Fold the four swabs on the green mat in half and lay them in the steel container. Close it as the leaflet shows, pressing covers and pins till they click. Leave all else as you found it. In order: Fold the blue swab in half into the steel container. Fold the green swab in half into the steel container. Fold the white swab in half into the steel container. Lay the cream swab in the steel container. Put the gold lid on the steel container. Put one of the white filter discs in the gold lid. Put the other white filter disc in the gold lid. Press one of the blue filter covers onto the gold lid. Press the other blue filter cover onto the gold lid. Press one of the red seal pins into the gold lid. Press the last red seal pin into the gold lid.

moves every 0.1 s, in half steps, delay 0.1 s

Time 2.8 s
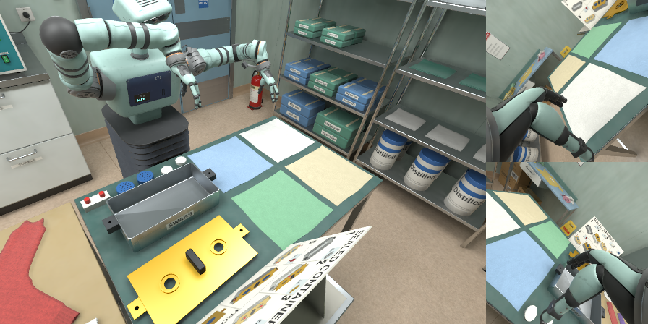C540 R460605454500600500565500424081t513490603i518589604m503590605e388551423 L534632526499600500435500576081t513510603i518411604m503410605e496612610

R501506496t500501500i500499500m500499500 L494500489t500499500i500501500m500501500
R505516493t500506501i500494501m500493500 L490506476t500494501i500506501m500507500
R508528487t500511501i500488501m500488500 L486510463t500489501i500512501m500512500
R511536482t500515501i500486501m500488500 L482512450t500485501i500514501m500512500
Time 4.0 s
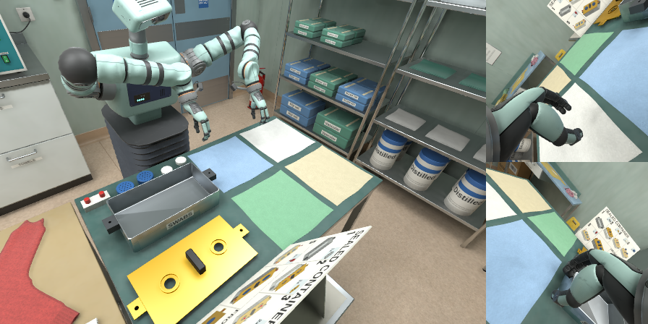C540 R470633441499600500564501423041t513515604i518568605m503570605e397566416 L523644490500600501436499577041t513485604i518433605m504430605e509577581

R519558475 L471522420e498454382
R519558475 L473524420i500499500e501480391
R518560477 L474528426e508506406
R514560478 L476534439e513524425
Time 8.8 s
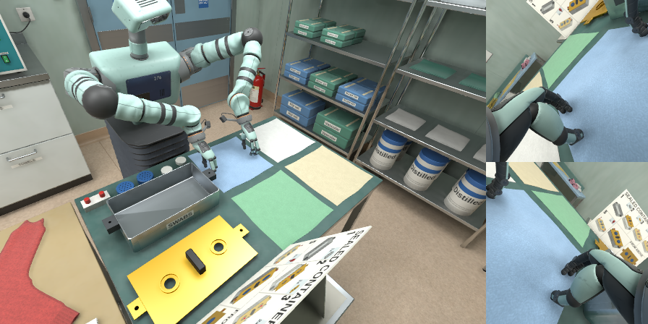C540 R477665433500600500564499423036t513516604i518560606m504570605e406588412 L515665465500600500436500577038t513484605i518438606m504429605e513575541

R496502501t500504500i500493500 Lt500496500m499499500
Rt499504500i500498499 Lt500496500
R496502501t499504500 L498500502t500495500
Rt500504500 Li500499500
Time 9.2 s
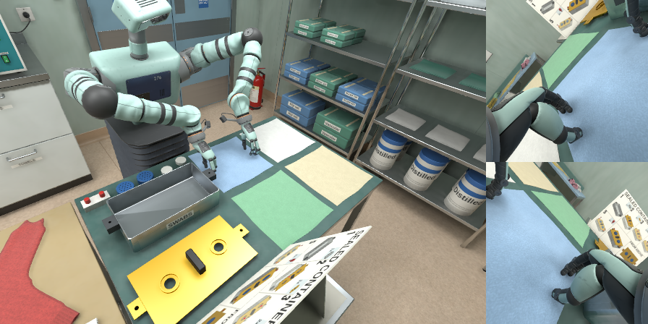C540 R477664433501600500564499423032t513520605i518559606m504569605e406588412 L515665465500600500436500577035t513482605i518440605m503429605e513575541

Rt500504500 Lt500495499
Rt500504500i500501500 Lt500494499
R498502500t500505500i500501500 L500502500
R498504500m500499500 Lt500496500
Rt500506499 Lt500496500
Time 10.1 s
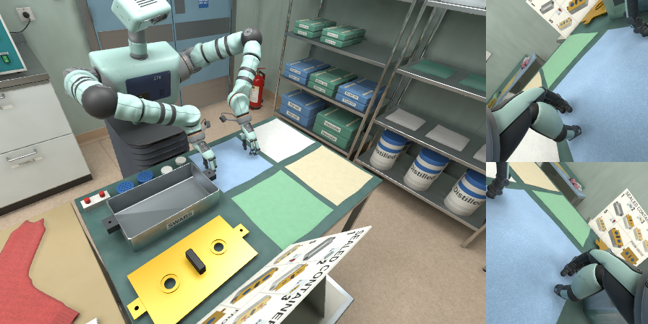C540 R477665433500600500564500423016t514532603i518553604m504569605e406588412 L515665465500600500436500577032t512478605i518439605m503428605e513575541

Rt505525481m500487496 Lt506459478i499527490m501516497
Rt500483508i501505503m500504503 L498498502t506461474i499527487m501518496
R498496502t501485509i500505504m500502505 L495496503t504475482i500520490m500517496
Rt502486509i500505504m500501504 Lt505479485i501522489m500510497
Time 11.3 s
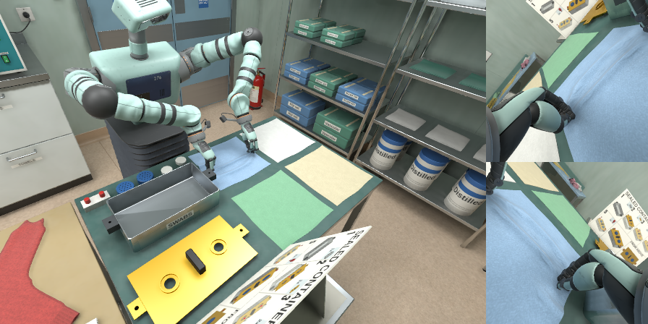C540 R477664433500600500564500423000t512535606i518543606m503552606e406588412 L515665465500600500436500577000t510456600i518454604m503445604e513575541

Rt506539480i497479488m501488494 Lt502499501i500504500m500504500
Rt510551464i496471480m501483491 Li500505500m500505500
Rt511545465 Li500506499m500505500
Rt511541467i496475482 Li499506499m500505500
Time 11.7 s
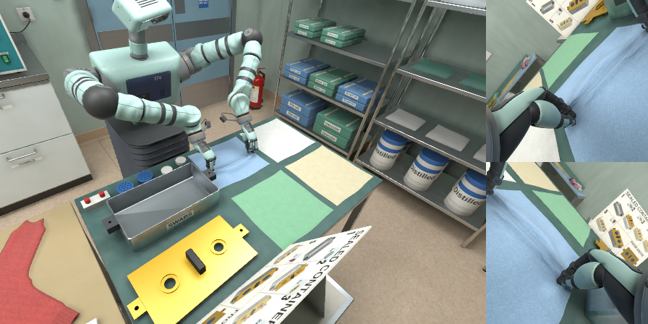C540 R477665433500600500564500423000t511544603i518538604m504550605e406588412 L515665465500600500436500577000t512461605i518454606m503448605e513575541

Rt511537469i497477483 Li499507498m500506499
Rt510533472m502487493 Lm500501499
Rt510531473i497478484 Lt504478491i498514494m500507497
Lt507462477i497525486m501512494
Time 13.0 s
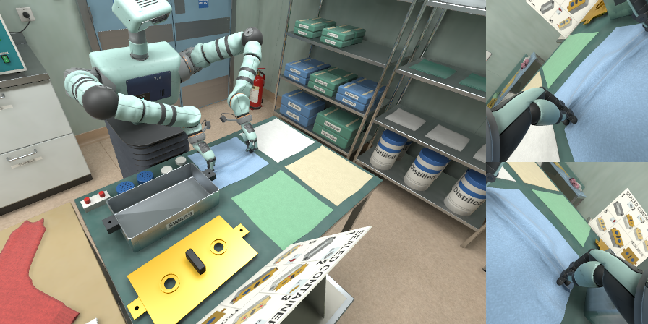C540 R477665433500600500564500423000t512553599i518536603m504547604e406588412 L515665465500600500436500577000t510447599i517464602m502457602e513575541

Lt510472476i497522484
Lt508473476m500505498
hold
hold
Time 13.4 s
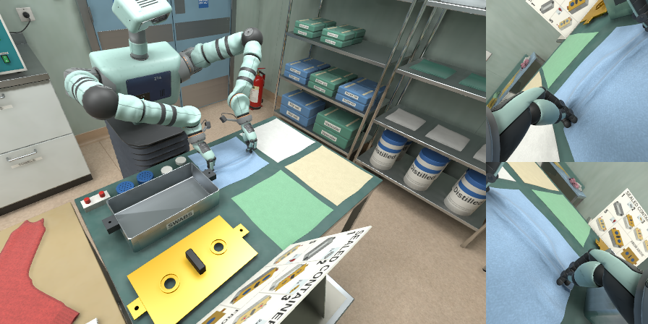C540 R477665433500600500564500423000t512553599i518536603m504547604e406588412 L515665465500600500436500577000t512444598i518463603m504463599e513575541

hold
Lm500502499
hold
hold
Lt507474477
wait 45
R498494502 L498492502
R498490502 L498488502
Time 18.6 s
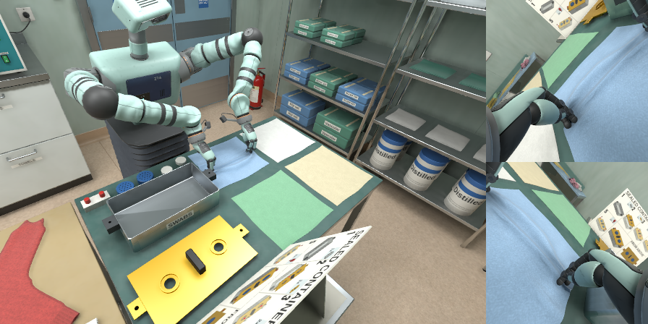C540 R477665433500600500564500423000t512553599i518536603m504547604e406588412 L515665465500600500436500577000t513444597i518463603m505464599e513575541

R498484502 L498482500e501502504
R498478502 L496478499
R498472500 L496472501
R496470499 L498468502t502498498i498508496m499493504
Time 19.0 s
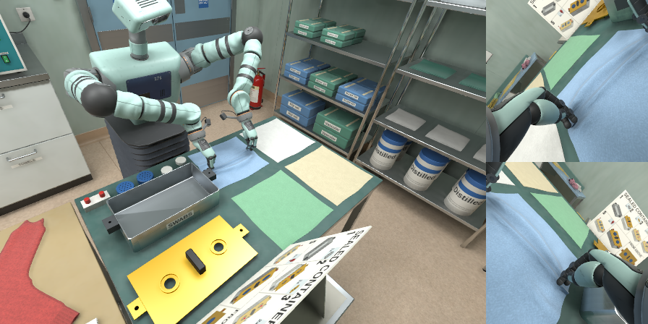C540 R477662433500600500564500423000t512553599i518536603m504547604e406586412 L515661465500600500436500577000t513444597i518463603m505464599e513575543

R496472499 L498472500t502500498
R498474502t505519485i498483489m500491496 L498476500i498508496
R498482502t504513490i499486491m499493497 L498482500t506479480i496522485m500503498
R498488500t502508495i500490493m499495498 L498486500t504484488i497517488m499500500
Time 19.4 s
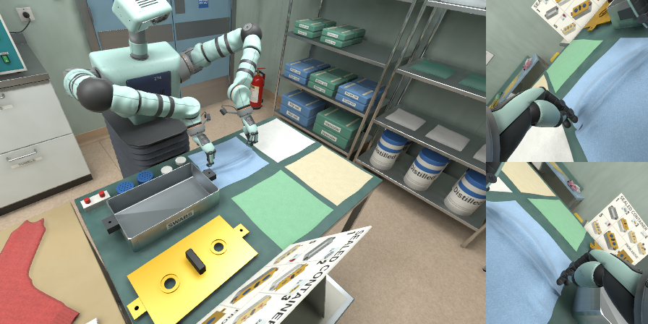C540 R477656433500600500564500423000t512553599i517536602m504547604e405583412 L515656465500600500436500577000t512446597i518464603m504463599e512572545

R498492500t502506497i500492494m500496498 Lt502491495i499512491m500497501
Rt502499502i502498497m501499500 Lt502498500i501505496m499494503
Rt502491504i503503500m501501501 Lt502506503i502499500m499492504
Rt501488505i504505500m501502501 Lt500513507i503496502m499490505
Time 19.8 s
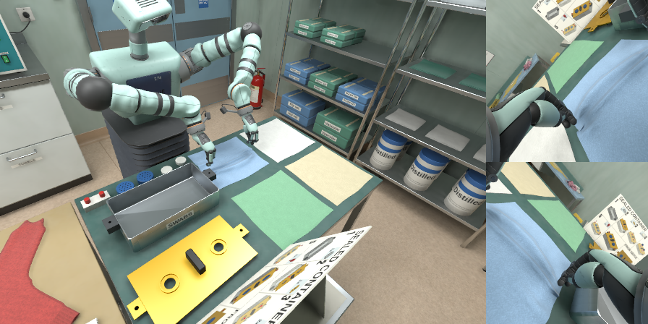C540 R477655433500600500564500423000t511552600i518535600m502547605e404582413 L515655465500600500436500577000t510444596i516466600m503463599e511571546

Rt499488504 Lt500517509i504494503m498488506
Rt497478506i502511502m500511503 L496498501t498528510i504487504m498481507
R496500501t497458505i503532505m499528504 L496500501t495546508i504468505m497467506
R495502503t498450502i503545502m499536502 L496502501t498558502i503452501m499459503
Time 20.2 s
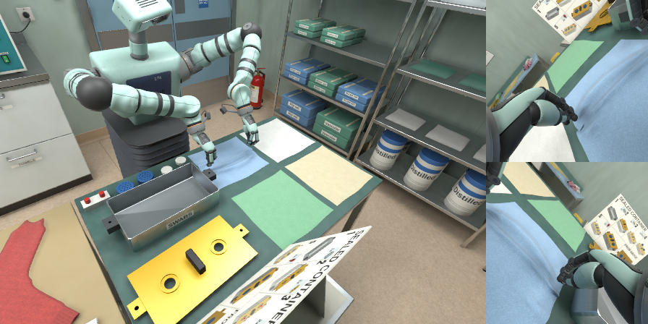C540 R477655433500600500564500423000t510540604i521543601m502553607e404582413 L515655465500600500436500577000t511456603i521459603m502451604e511571546

R497504504t501457497i500539499m501528499 L496504501t500546497i501458498m501466499
R498506502i498523497m502520496 L494504501t502527495m502479497
R498506502t502487497i496509499 L494504501t502512497i496489497
R495504503i497502501 L494504501i496496499m501496499
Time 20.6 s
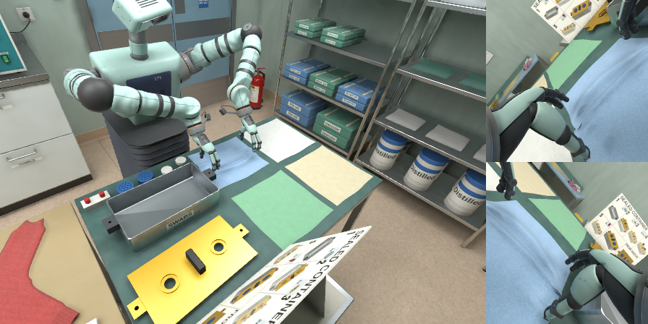C540 R477657434500600500564500423080t510493604i522585602m503587606e405583413 L515657465500600500436500577081t510507603i523413603m502412605e512572545

R495504503498500498500t501498499i497500501 L493506503t501502500i497498500m501499500
R497504504t501499499i498500501 L495506503498500498500i498500501
R497504504i499502500 L496504501t501500501
R498504502t501499500 L494504501
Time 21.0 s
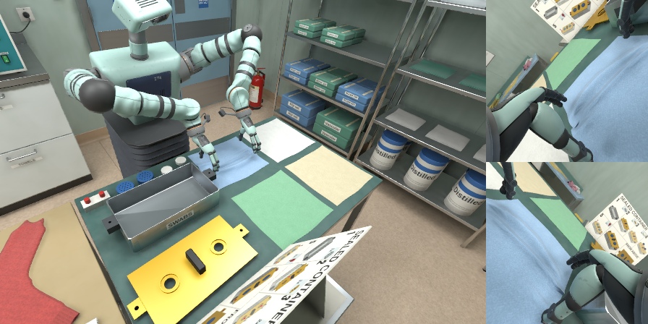C540 R477659434501600499564499423081t512491603i519587603m503590605e405583413 L514658466501600499436501577081t511511603i519410603m503410605e512573545

R496504501i500502500 L494504501
R495504503i499501501 L494504501t501500500
R497504504 L494504501
R497504504 L496504501
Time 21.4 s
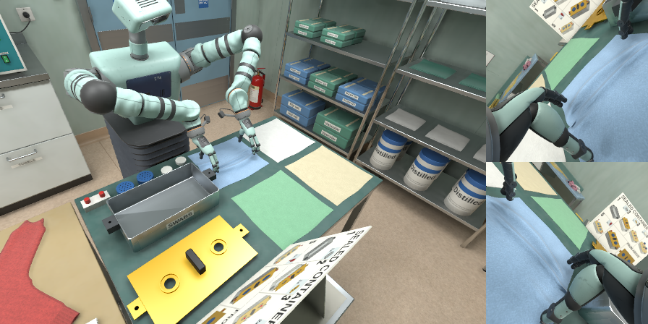C540 R476660435501600499564499423081t512490603i518590604m503590605e406584413 L513660466501600499436501577081t512510603i518411604m503410605e512573544

R495504503 L496504501
R496504501 L496504501
R498502502498500500500 L496502501
hold
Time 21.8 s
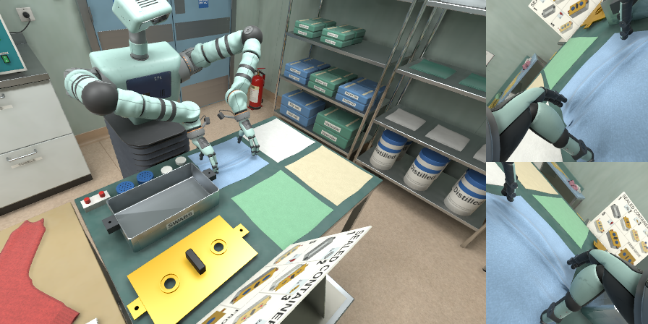C540 R476662435501600499564499423081t512490603i518589604m503590605e406585413 L513662466501600499436501577081t513510603i518411604m503410605e512574543

hold
hold
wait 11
R498500500 L496500499
R498502500 L496502499
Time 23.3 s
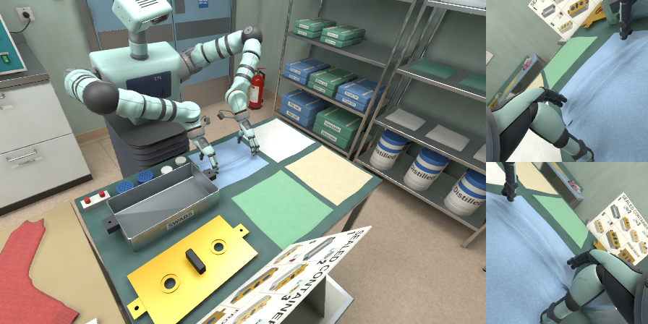C540 R476662435501600499564498423081t512490603i518589604m503590605e407585413 L513662466501600499436501577081t513510603i518411604m503410605e512574543

R496504501 L498504502
R496504501 L498504502
R498504500 L498504500
R498502500 L498502500
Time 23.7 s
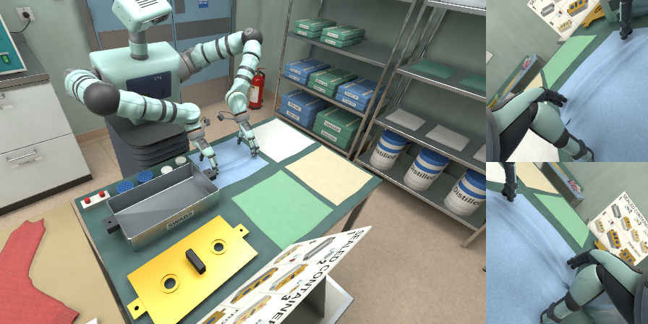C540 R476663435501600499564498423081t512490603i518589604m503590605e407586413 L513664466501600499436501577081t513510603i518411604m503410605e513575542

L496502501
R498500502 L496502501
L498502500
R496500499 L498502500
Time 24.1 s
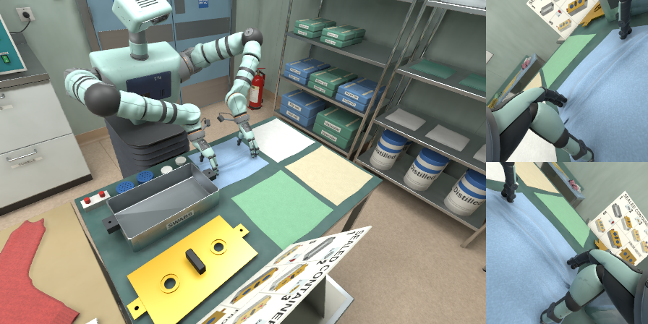C540 R476664435501600499564498423081t512490603i518589604m503590605e408587413 L513665466501600499436501577081t513510603i518411604m503410605e513575542

R496500499 L498502502
R498500500 L498502502
R500500500 Lm501500501
R500502502 L498504500
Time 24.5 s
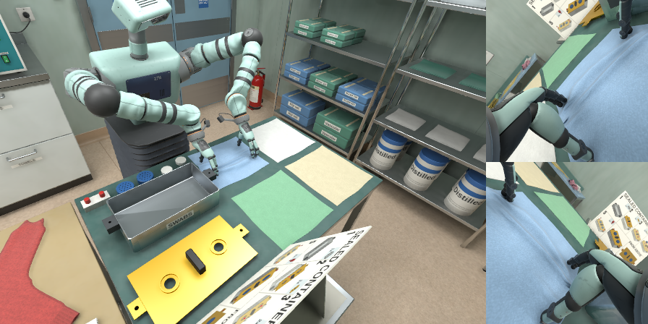C540 R476665435501600499564498423081t512490603i518589604m503590605e408587413 L513665466501600499436501577081t513510603i518411604m503410605e513576541

R498502502 Lm501501501
Rm501499500
R498502500 L498502500
hold
R498504500 L498504502
hold
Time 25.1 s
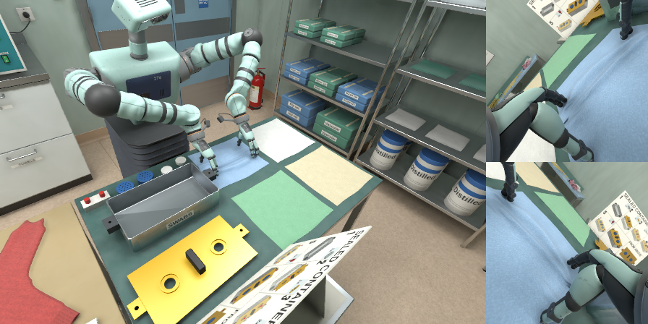C540 R476665435501600499564498423081t513490603i518589604m503590605e408587413 L513665466501600499436502577081t513511603i518411604m503410605e513576541

Rm501498501 Lm501501501
hold
L498504500
Lt501500499
Rt501501499 Lm501501501e506514501
hold
Rm500498501 Lt500499500
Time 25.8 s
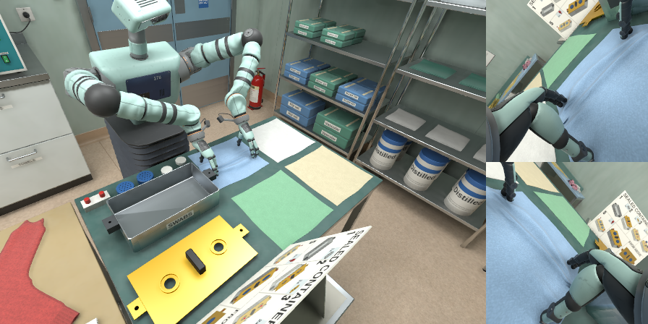C540 R476665435501600498564498423081t513490603i518589604m504590605e408587413 L513665466502600499436502577081t513510603i518411604m503410605e513577542

Rt500503500 Lt500500501
Rt500502502 L498504500502502502500
Rt499501502m501497501 Lt499499501i499501501m501502501
Rt499514502i500494501m500493500 Lt499487501i499511501m501506500
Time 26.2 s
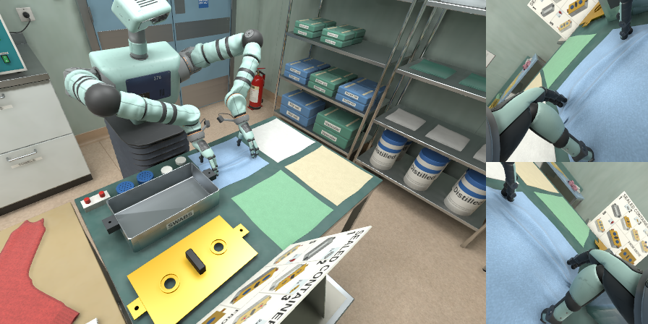C540 R476665435502600498564497423081t513491602i518589604m503590605e408587414 L513665466502600498436502577081t513510603i518411604m503410605e514577542

Rt499517501i500489501m500488500 L498504502t499484501i499517501m501512500
Rt499515501i500488501 Li500514501
R498504500t500501501i500488500m500487501 Lt500498501i500512500m500513500
Ri500488500m500487501 Li500506500m500513500
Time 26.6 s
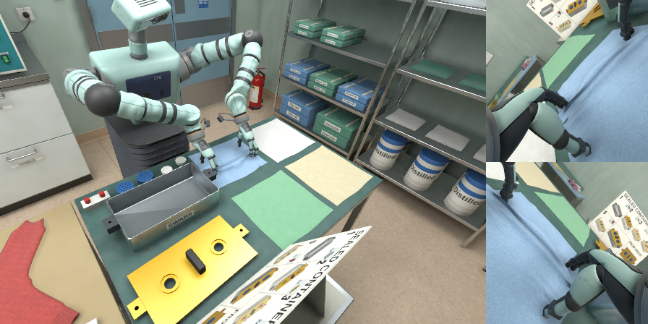C540 R476665436501600499564499423072t513498604i517579605m503583605e408587413 L513665466501600499436501577069t513502604i517425605m503416605e514577542

Ri500495500m500488500 L500504498m500513500
Ri500496500m500495500 Lt500499500i501500500m500505501
R495504503t500503501i500499500m500499500 Lt500493501i500502500m500501501
Rt500508501i500496500m500499500 L495502505t500488501i500504500m500502500
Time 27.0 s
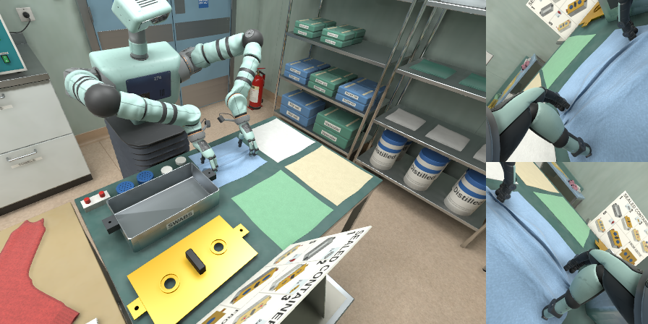C540 R477665435501600498564498423067t513495605i517571605m503578605e408587413 L513665465501600499437501577066t512505604i517430605m503422605e514577542

R496502501t500510501i500495500m500498500
hold
R498504500i500496500m500497500 Lt501490500i500503500m500504500
Rt500508500m500497500 Li500504500
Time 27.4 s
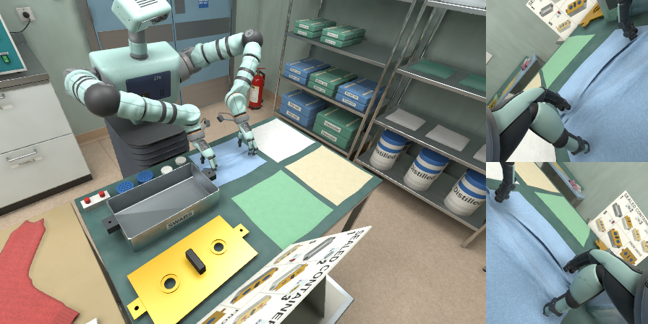C540 R476665435501600499564499423062t513498605i517568605m503577605e408587413 L513665466501600499437501577061t512500605i518432605m503422605e514577542

L500504500
Rt500509500i500496499m500497500 L500504500t501491500i500505499m500505500
Ri500495499m500496500
Rt500509501 Lt500491500m500505500
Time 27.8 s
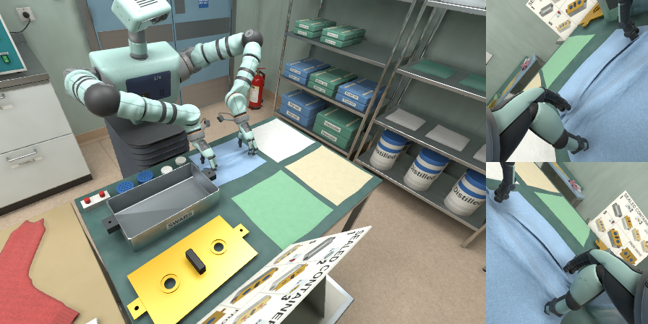C540 R476665435501600499564499423059t513500605i517566605m503576605e408587413 L513665466501600499437501577056t513498604i518434605m503424605e513577542

Rt500509501i500497500m500495500 Lt500490500i500504500m500505500
Rt500510500i500498500
Ri500498500 Lm500505500
Lt501490500i500504500m500505500
Rt500510500i500498500m500496500
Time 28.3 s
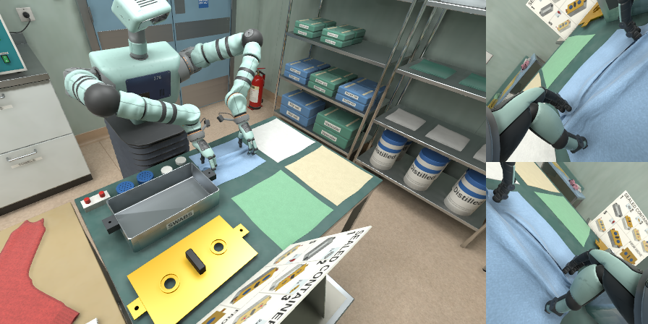C540 R476665436501600499564499423054t513502605i517562605m503573605e408587413 L513665466501600499437501577051t512496604i518437605m503426605e513577542

Rt500511500i500496500m500495500 Lt501489500i500505500m500505500
Rt501517500i500493499m500493500 Lt501483499i500509499m500506500
R498502498t501522498i500490498m500491499 Lt501479498i500512498m500507500
Rt501522498i500491498m500492499 L500502500t501479497i500513497m500507499
R500502498t501520497i500492498m500492499 Lt502480497i500511498m500508499
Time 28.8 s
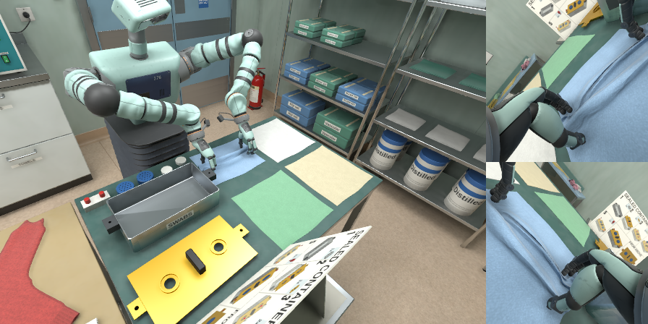C540 R476665436501600499564499423041t513508605i517555604m503568605e408587413 L513665466501600499436501577039t512489604i518442605m503432605e513577542

Rt501517496i500492498m500492499 Lt501485497i500509498m500509499
Rt501514497i500492499m500492499 Lt501491497i500508498m500508499
Rt501512497i500493499m500493499 L497502504t500493498i499508498m500508499
Rt501509498i500494499m500493499 Lt500494498i499507498m500507499
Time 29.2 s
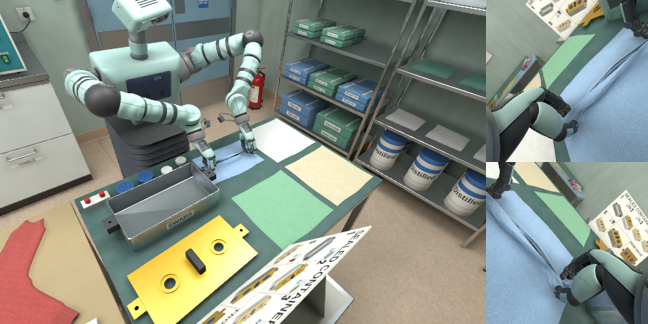C540 R476665435501600499564499423014t513526602i517546602m503559604e408587413 L513665465501600499437501577010t514469601i518453603m503440604e514577542

Rt500507498i500493498m500494499 L495500503m500507500
R498502502t500507498i499492498m500495500 Lt500493499i500507499m500506500
Rt500508498i499491498m500496500 Lt501493498i500508498
Rt500509497i499490497m500496500 Lt501492498i500509498m500504500
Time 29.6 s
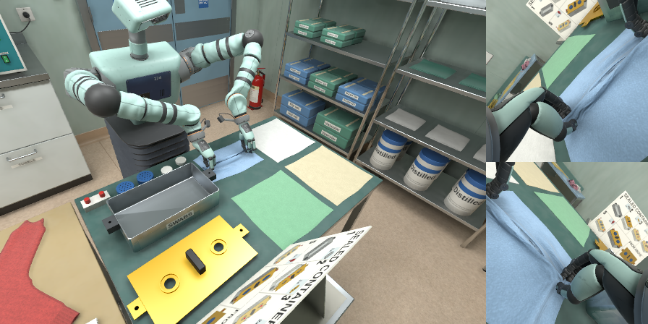C540 R476665435501600499564498423006t514530602i518545603m503552603e408587413 L513665465501600499437501577004t514468601i517455603m503447604e514577542

Rt501510497m501496499 Lt501491497i500510497m500504499
Rt501511496i500489496m501495499 Lt501490496
Lt500489496i499511496m500504499
Rt500512496i499488496
Rm500496499 Lt500488496i498511496
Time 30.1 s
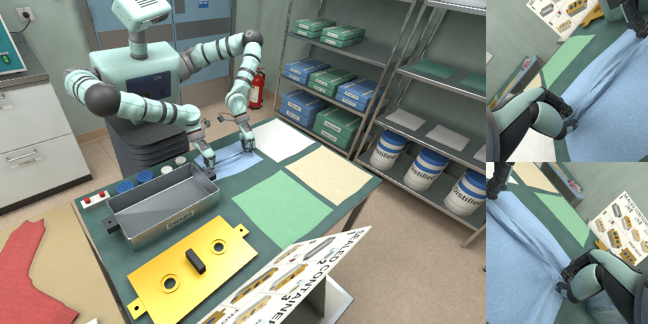C540 R476665435501600498564498423003t514531602i519543604m504549603e408587413 L513665465501600499436501577002t514468602i518456604m503451603e514577542

Rt500512496 Li499512496m501503500
Rt501513496i498487495m500496499 Lt501487495m501503499
Rm500496499 Lm500504499
R496504501 Lt501486495i500513495m500504499
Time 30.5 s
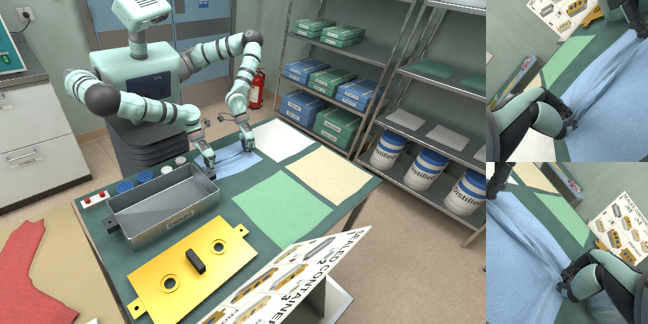C540 R477665435501600498564498423002t513531602i518543605m504547604e408587413 L513665465501600499437501577001t513468603i517457605m504452604e513577542

R496502501t501514495i498486494m500496499 L497502504
R496498501m500496499 L497498504t501486495
R496492501t501514495 L497492504t501486495m500504499
R496486501t501515495m500496499 L497484504m500505498
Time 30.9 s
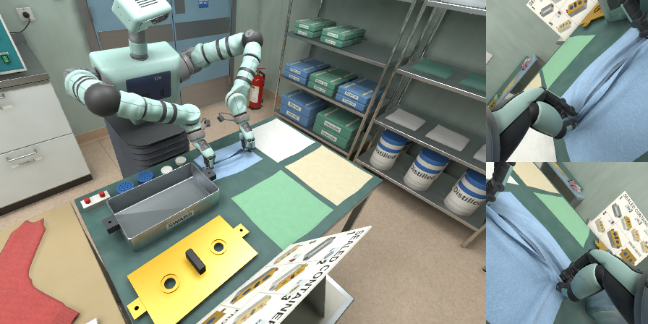C540 R476664435501600499564498423000t513531603i519541605m504545604e408587413 L513664465501600499436501577000t513467603i523459605m504453604e513577542

R498478500t502515495i497487494m500496499 L498478502t502487495
R498474500t502515494 L498476502
R496474499i497486493m500496499 L498476502t502487495
R496476499t503516494 L498474500
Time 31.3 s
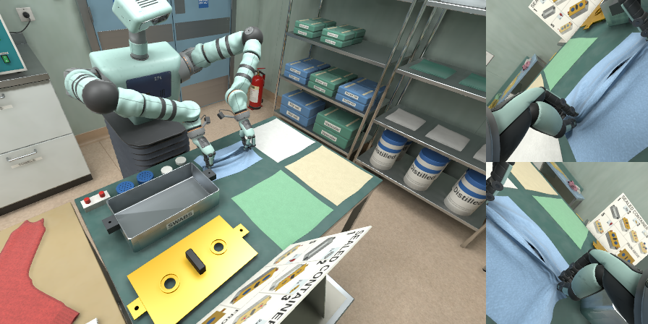C540 R476660435501600499564498423000t512533603i518540605m504543603e407584414 L513661466501600499436501577000t512465602i522460605m503454604e513575544

R498476500i498486493 L498474500
R498476502 L498476500i494511496
R498480502 L498480502
R498484500t503515494 L498482502m500504499
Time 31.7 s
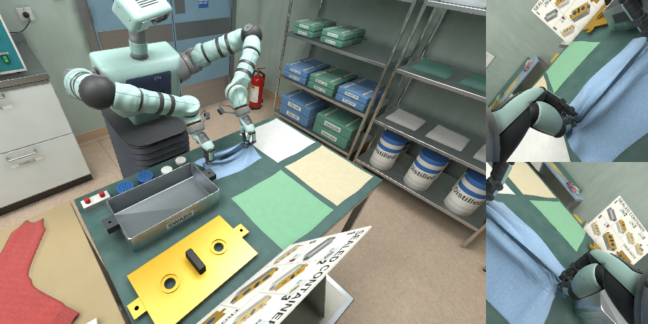C540 R476656435501600499564498423000t511533603i518541605m504543604e405581414 L513656466501600499436501577000t512465603i522459605m503454604e512572546

R496486499 L498486500t504486494i496514493m501505498
R496490499 L498492500
L498494502
Lt504485494
